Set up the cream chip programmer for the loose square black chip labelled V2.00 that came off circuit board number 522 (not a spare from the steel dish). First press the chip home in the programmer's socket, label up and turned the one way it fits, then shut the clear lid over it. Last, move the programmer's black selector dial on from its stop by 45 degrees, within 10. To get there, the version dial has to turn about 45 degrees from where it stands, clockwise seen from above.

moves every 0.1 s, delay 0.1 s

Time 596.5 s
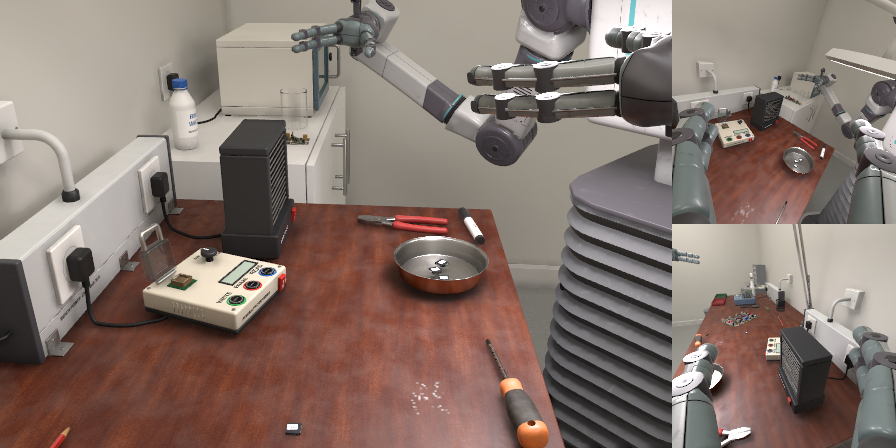C525 R499547552459511409409494540126t500425646i512574647m488574647e590595569 L546524380452507588585480548126t500575645i512426647m488426647e653566358

R501498500 L502499500
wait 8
R502499499
R500499494500501499500t500506500i500494500m500494500
R497499486500502498500t500512500i500489500m500489500
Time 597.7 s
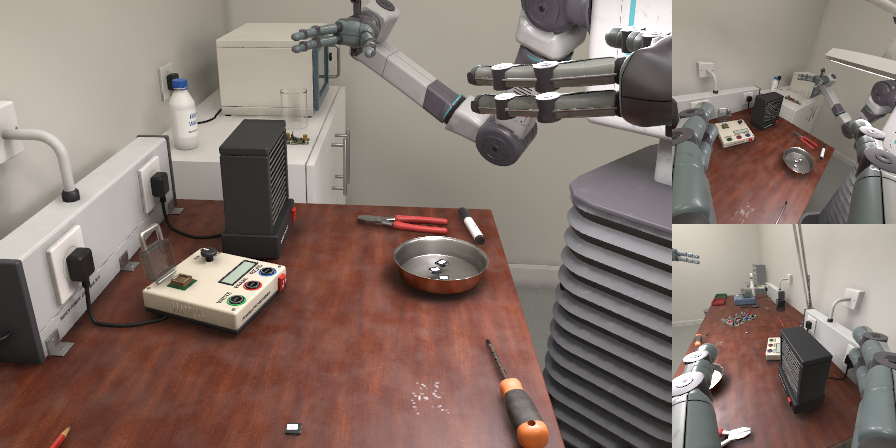C525 R499547551459512410409494541126t500426646i512572647m488572647e590595569 L546524380452507588585480548126t500575645i512426647m488426647e653566358

R492499473500503495500t500511500i500489500m500489500
R488499461500504493500t500510499i500490499m500490499
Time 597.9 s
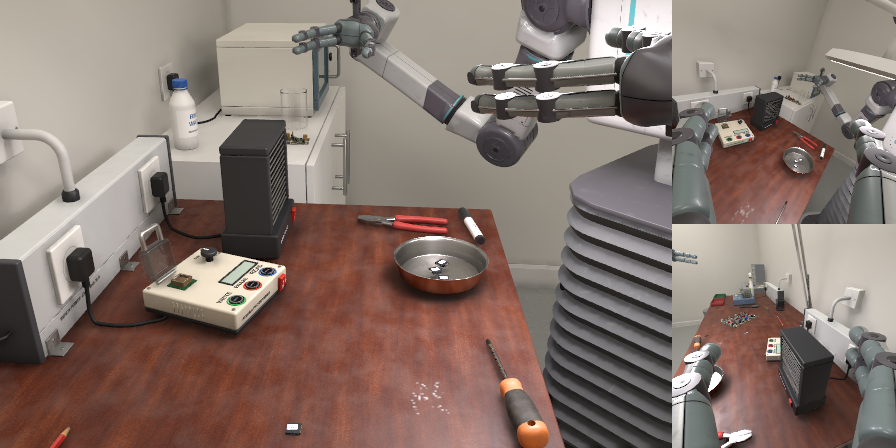C525 R497547546457513410410497543111t500435646i512564647m488564647e590596568 L546524380452507588585480548126t500575645i512426647m488426647e653566358

R484499449500505491500t500507500i500489500m500489500
R482500441500506489500t500506500i500489500m500489500
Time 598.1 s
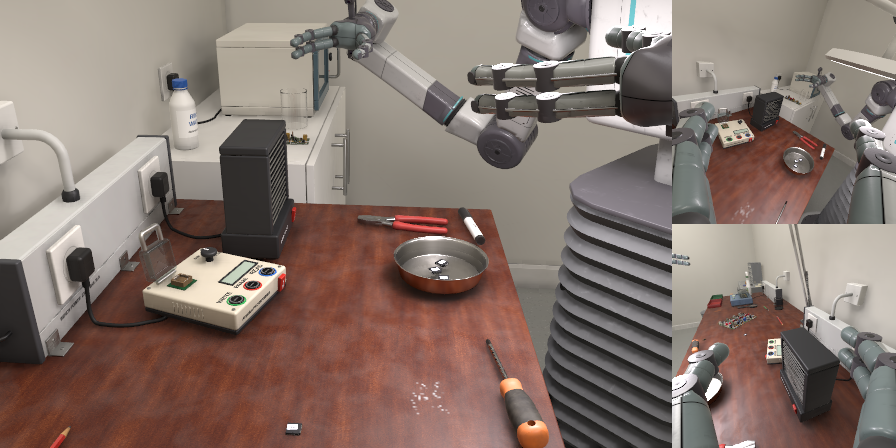C525 R494548539456515412411501545104t500439646i512560647m488560647e590597567 L546524380452507588585480548126t500575645i512426647m488426647e653566358

R481500438500507488500t500505500i500488500m500488500
R480500436500508488500t500506500i500489499m500489499e483500496
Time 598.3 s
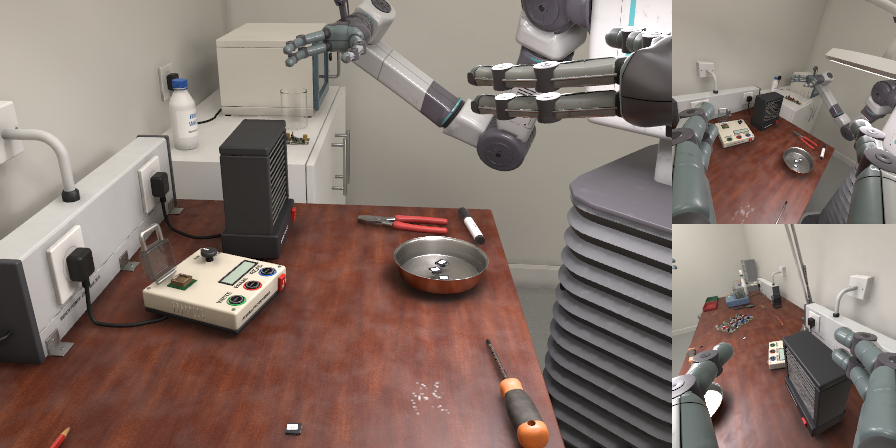C525 R490548526453519414413509549093t500442646i512553647m488553647e588597566 L546524380452507588585480548126t500575645i512426647m488426647e653566358

R480500436500508488500t500507500i500489494m500489494e475499497
R479500436500507488500t500508500i500488489m500488489e469496498
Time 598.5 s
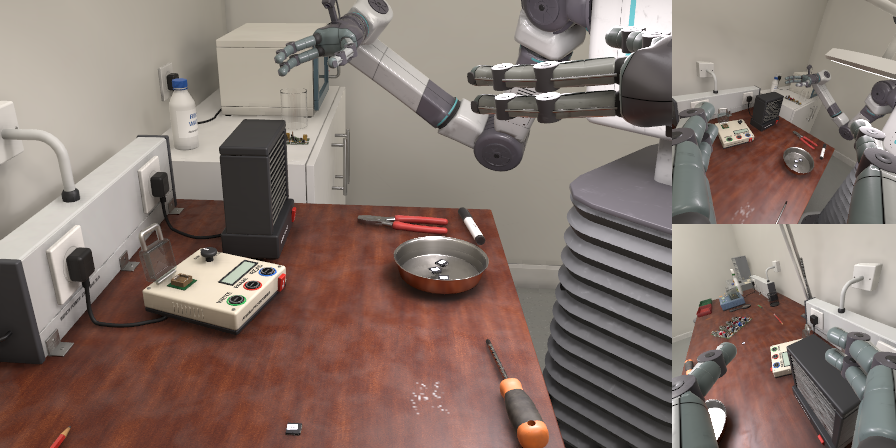C525 R485549509450525417418518555080t500447646i512544645m488544645e583597565 L546524380452507588585480548126t500575645i512426647m488426647e653566358

R479500434500507488500t500509498i500487485m500487485e461493498
R479499435500508488500t500509495i500489489m500489489e457491494
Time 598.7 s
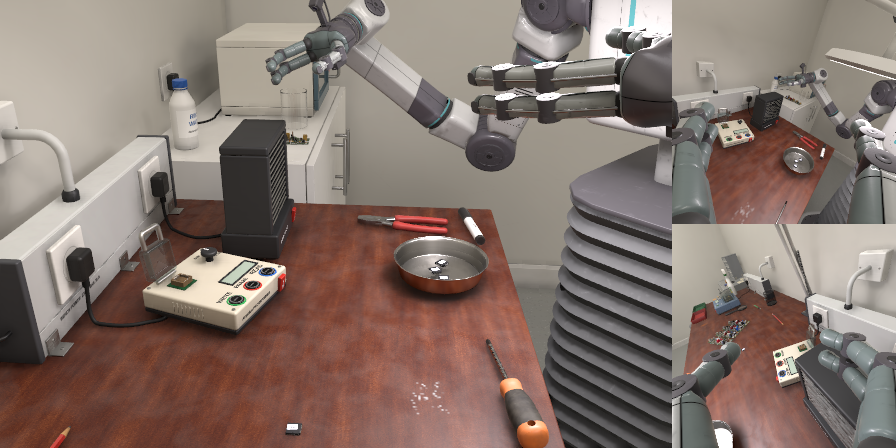C525 R481549499449528419421523557070t500451646i512537639m488537639e576595565 L546524380452507588585480548126t500575645i512426647m488426647e653566358

R482503435500508488500t500509492i500490494m500490494e455491489
R486507437500508488500t500509488i500490498m500490498e458492483 L501498500
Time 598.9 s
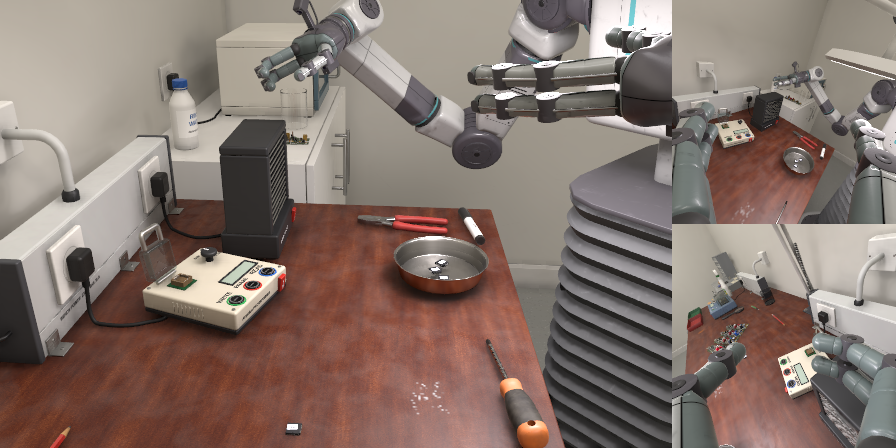C525 R476550482447534422429531563054t500458642i512529631m488529631e567594563 L546524380452507588585480548126t500575645i512426647m488426647e653566358

R492514438500507488500t500512488i500494500m500494500e466496477
R498519441500507488500t500510492i500495500m500495500e474500471
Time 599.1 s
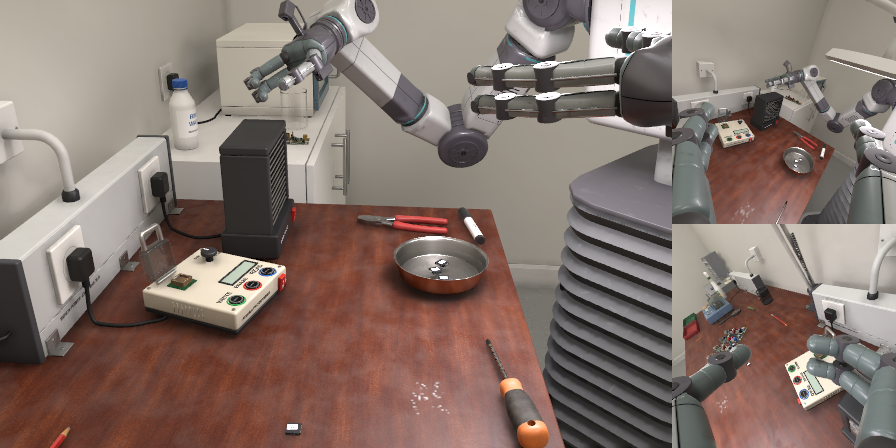C525 R474552472446537424433536565044t500463636i512525631m488525631e560593558 L546524380452507588585480548126t500575645i512426647m488426647e653566358

R504526441500507488500t500508496i500497500m500497500e482504466
R509530442500507488500t500506499i500497500m500497500e489507462
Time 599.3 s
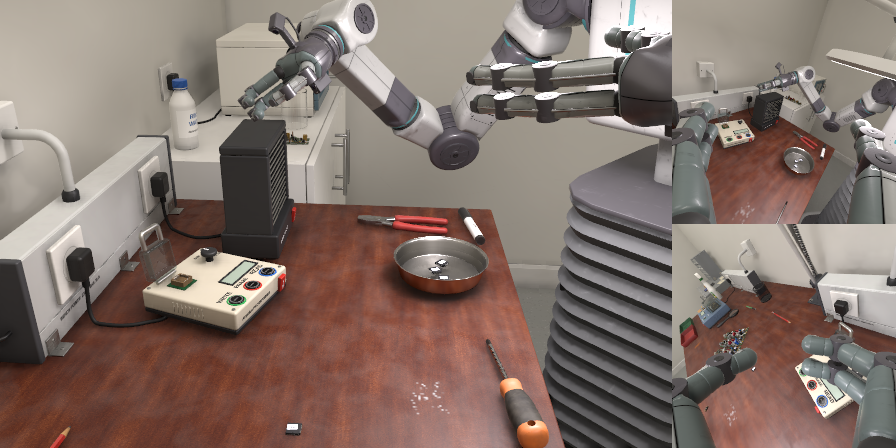C525 R474557460446542427440541568035t500470630i512522631m488522631e556593552 L546524380452507588585480548126t500575645i512426647m488426647e653566358

R511532441500507488500t500505500e493508457
R511533441500508487500t500504500i500500499m500500499e496508453
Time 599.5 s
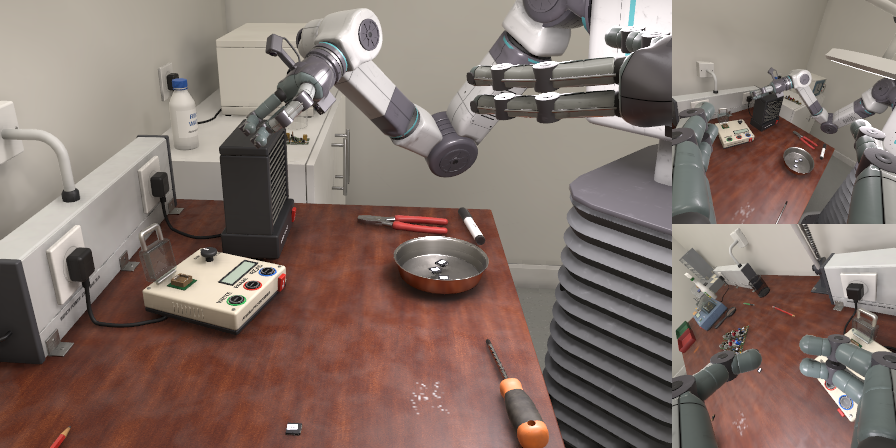C525 R476566444446548431449547572029t500474630i512520631m488520631e555595543 L546523380452507588585480548126t500575645i512426647m488426647e653566358

R511534441500508487500t500504499i500498499m500498499e499507450
R510533441500507488500t500502500i500499500m500499500e502505449
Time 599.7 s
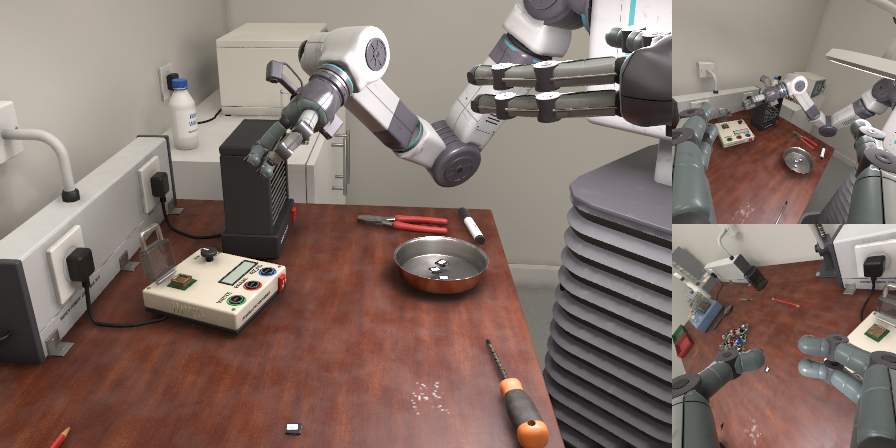C525 R478573432447553434459552575027t500476629i512520630m488520630e555597533 L546524380452507588585480548126t500575645i512426647m488426647e653566358

R511533445500506488500t500501499i500499500m500499500
R513534448500506488500t500504498i500496499m500496499e494496467
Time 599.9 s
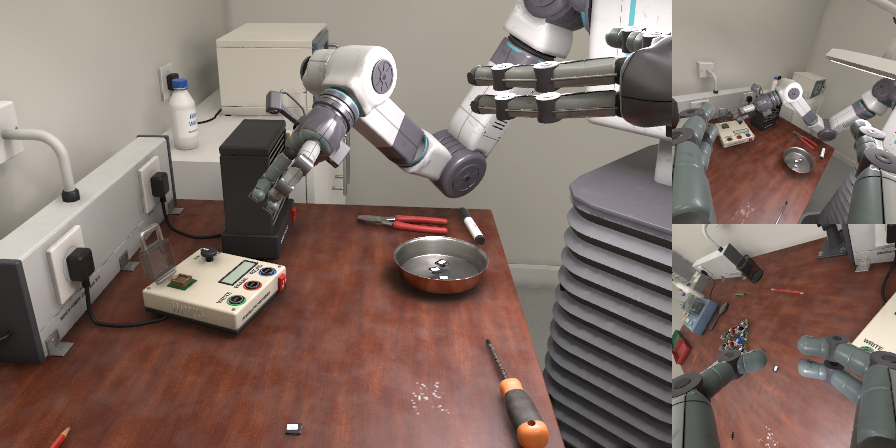C525 R480581420449558436466555577025t500477629i512519630m488519630e556598524 L546524380452507588585480548126t500575645i512426647m488426647e653566358

R514536454500507489500t500502500i500501500m500501500e484490483
R513537461500507490500t500501501e479487491
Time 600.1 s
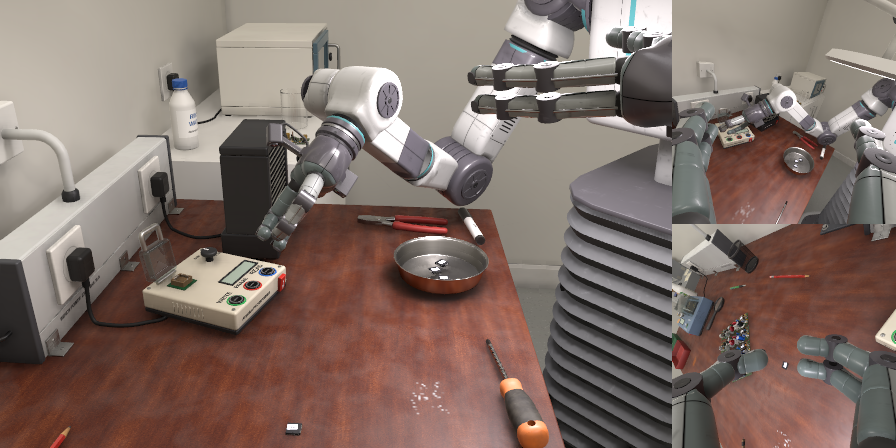C525 R483586412451561438473557578022t500479628i512518630m488518630e553596520 L546524380452507588585480548126t500575645i512426647m488426647e653566358

R514538467500506490500e480486493
R515537471500505491500e481487492
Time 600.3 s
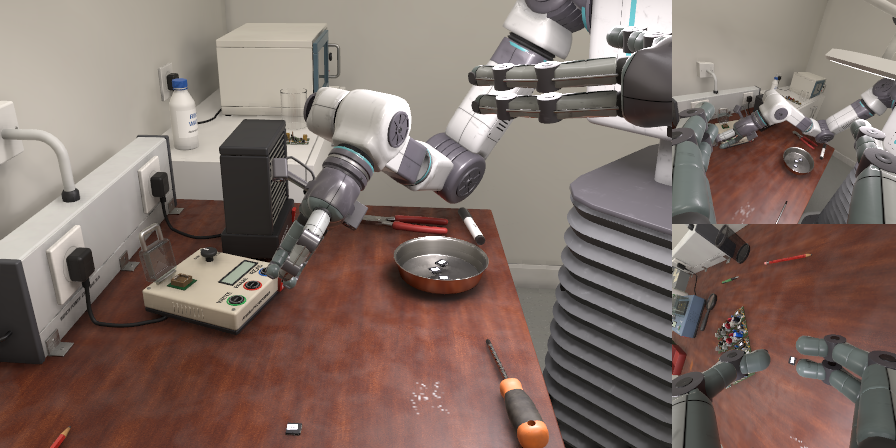C525 R486595404452565441481558579023t500479629i512519630m488519630e549593518 L546524380452507588585480548126t500575645i512426647m488426647e653566358

R514533475500504492500e483487492
R512528479500504493500e485488490
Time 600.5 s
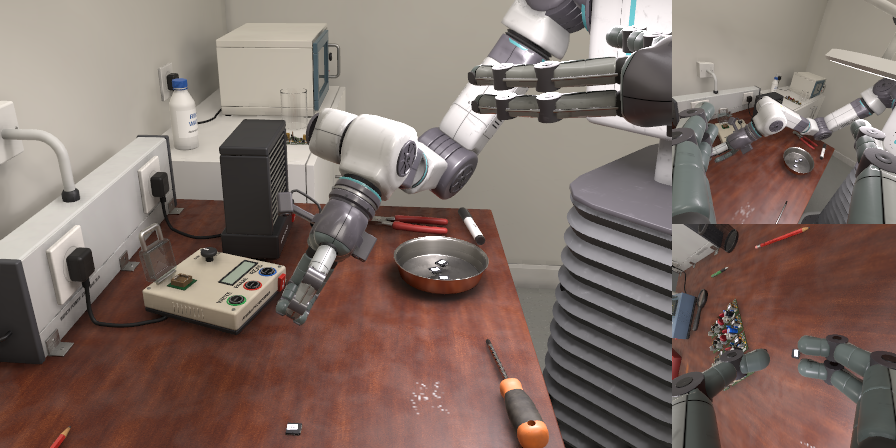C525 R489603398454568443488559580024t500479629i512520630m488520630e545591517 L546524380452507588585480548126t500575645i512426647m488426647e653566358

R507517486499503495500e490491491
R506512491500501496500e494494493
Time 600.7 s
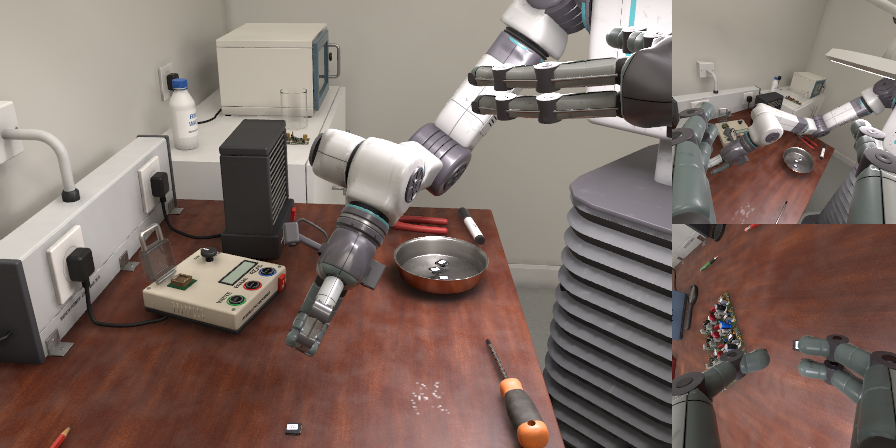C525 R491609393456570444493560580024t500479629i512520630m488520630e543589515 L546524380452507588585480548126t500575645i512426647m488426647e653566358

R503505497500500498500e497497496
hold
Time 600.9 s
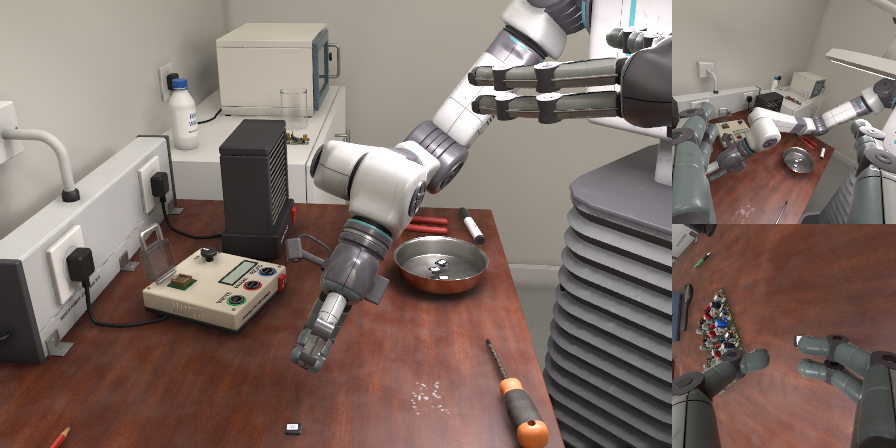C525 R492611392457571444494559580024t500479629i512520630m488520630e542588515 L546524380452507588585480548126t500575645i512426647m488426647e653566358

hold
hold
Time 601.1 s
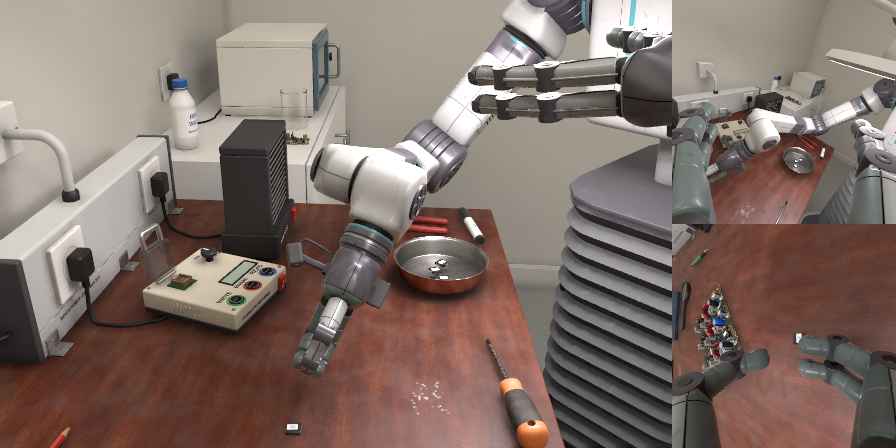C525 R492611392457571444494560580024t500479629i512520630m488520630e542588515 L546524380452507588585480548126t500575645i512426647m488426647e653566358

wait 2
R501497501
R501496501
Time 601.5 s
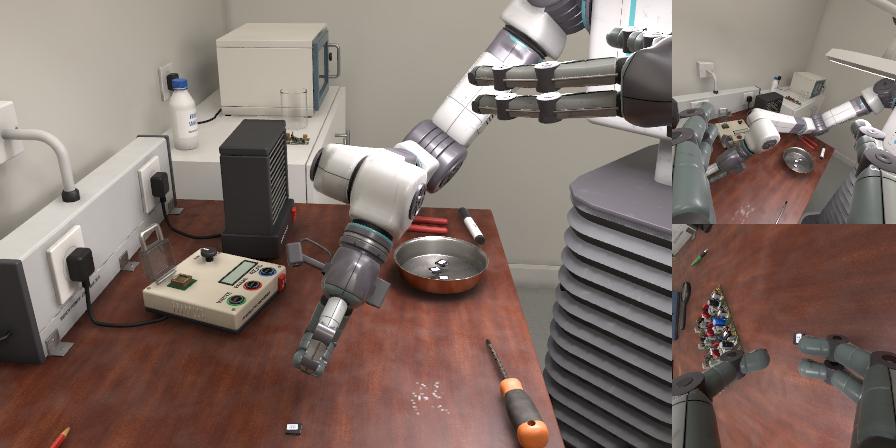C525 R492611392457571444494560580024t500479629i512520630m488520630e542588515 L546524380452507588585480548126t500575645i512426647m488426647e653566358

hold
hold
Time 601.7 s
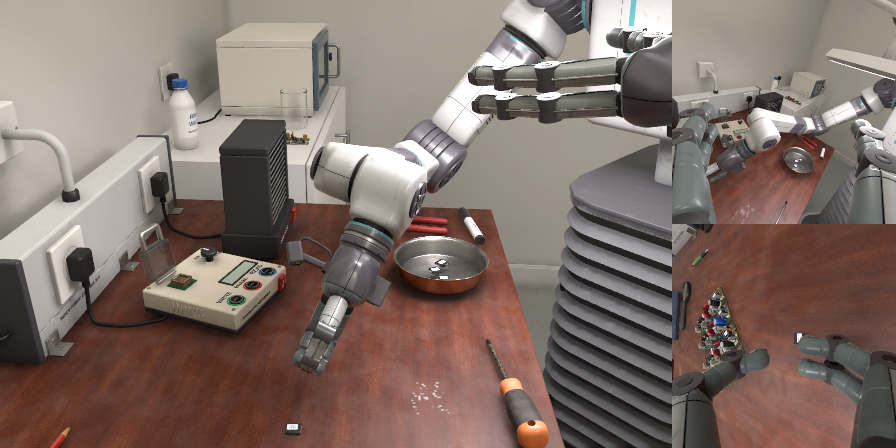C525 R492610392457571444494560580024t500479629i512520630m488520630e542588515 L546524380452507588585480548126t500575645i512426647m488426647e653566358

hold
R500500500503500497500e491491494
R499503498508500494500e481481487
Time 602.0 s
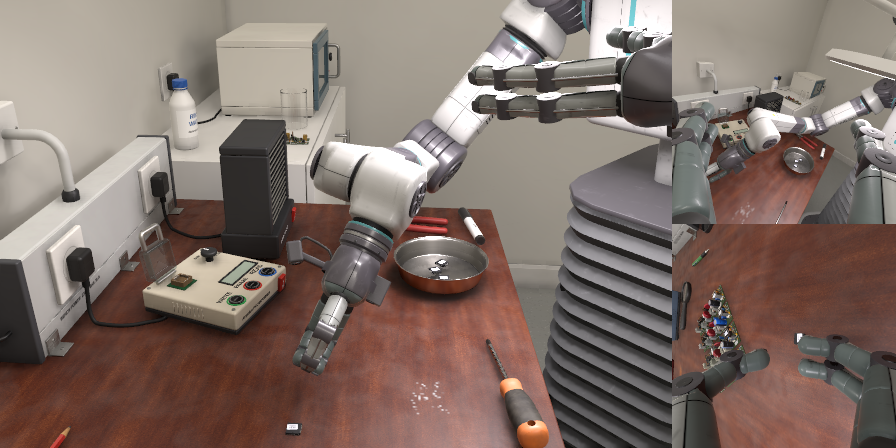C525 R492611392457571444495559580024t500479629i512520630m488520630e541587514 L546524380452507588585480548126t500575645i512426647m488426647e653566358

R496506495515499488500e472467473
R495510493521499484500e471457459
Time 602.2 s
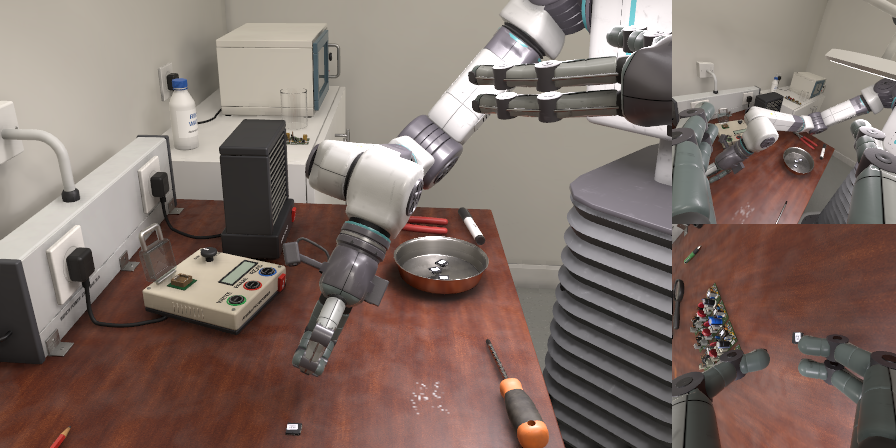C525 R492612392461577450498553585024t500479629i512520630m488520630e536581510 L546523380452507588585480548126t500575645i512426647m488426647e653566358

R493509492524499482500e481455446
R494510492524499482500
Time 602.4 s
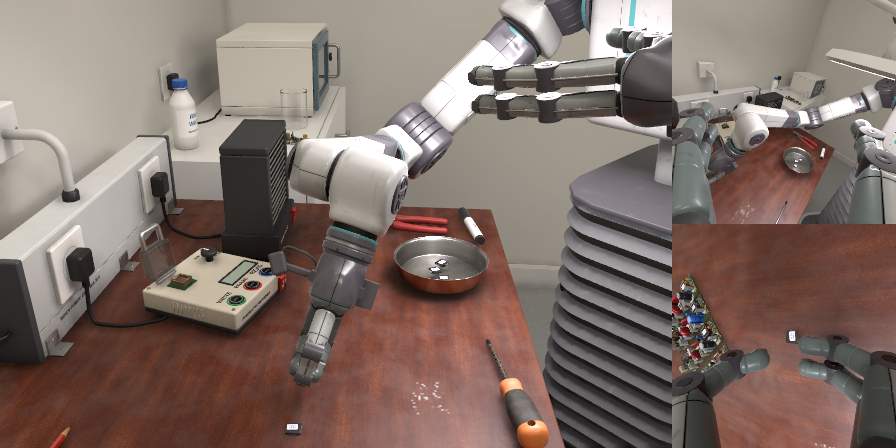C525 R490615390475591468504534594024t500479629i512520630m488520630e531572500 L546524380452507588585480548126t500575645i512426647m488426647e653566358

R497509494519499485500
R498507496514500489500
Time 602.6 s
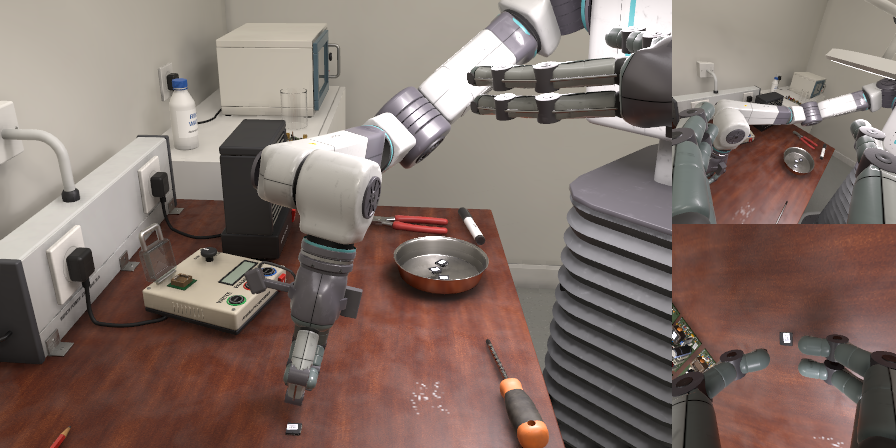C525 R489617388484596479506522597024t500479629i512520630m488520630e531564488 L546524380452507588585480548126t500575645i512426647m488426647e653566358

R497507498512500490500
R497508498511500491500
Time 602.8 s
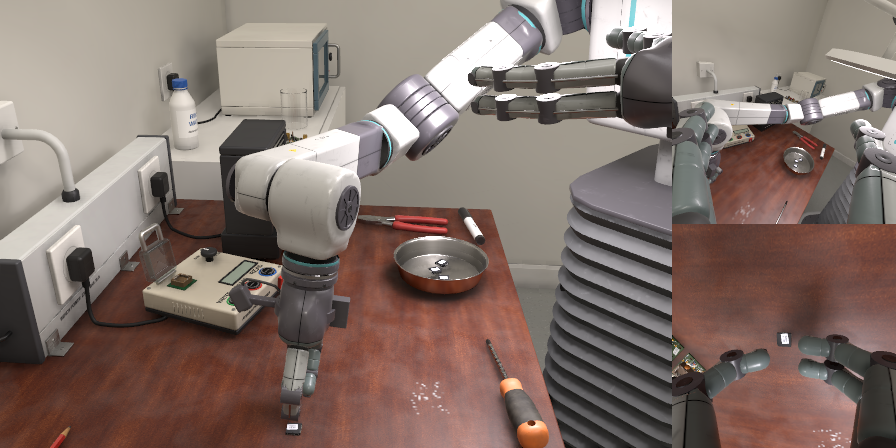C525 R489619388491599488507513599024t500479629i512520630m488520630e533557480 L546524380452507588585480548126t500575645i512426647m488426647e653566358

R499511499508500494500
R502510501505500497500
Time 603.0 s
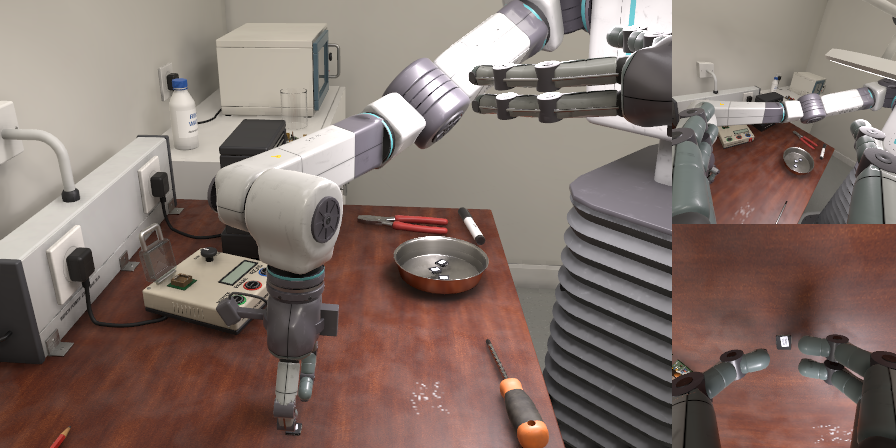C525 R488621387498600496508504600024t500479629i512520630m488520630e536548470 L546523380452507588585480548126t500575645i512426647m488426647e653566358

hold
hold
